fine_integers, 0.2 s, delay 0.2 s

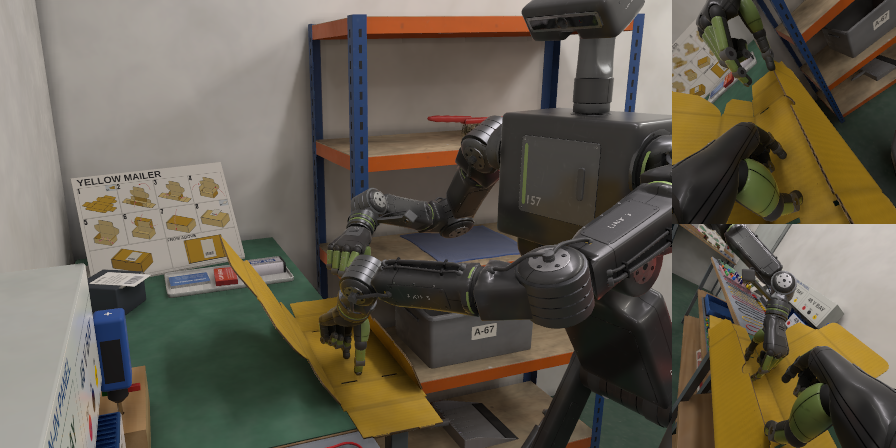R 354 -276 102, 32 27 -91, 71 57 42, 36, tips 13 10 124, 15 78 126, 6 43 74, -10 40 66, -22 39 59. L 430 -159 18, 0 0 -100, 21 98 0, 29, tips 15 -16 124, 15 -77 126, 6 -43 75, -10 -40 66, -21 -39 60. Base. Camera 964 691 556, -49 -83 -27, -86 52 -3
35360,-27556,10186,12612,26228,5811,3593,1302,964,12446,1487,7774,12556,643,4339,7408,-966,4014,6625,-2157,3928,5935,43023,-15941,1773,3237,31225,12,2940,1503,-1587,12429,1533,-7714,12561,611,-4340,7469,-994,-4013,6642,-2100,-3886,5955,0,0,0

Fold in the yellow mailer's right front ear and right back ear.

36162,-32113,10831,15783,26494,4829,3033,1504,1587,12449,1489,7791,12558,635,4363,7409,-972,4031,6610,-2140,3929,5938,42907,-15869,426,3266,31241,519,3715,1526,-1506,12479,1442,-9303,12474,608,-4342,7481,-1024,-4026,6631,-2101,-3889,5931,5,-9,-4
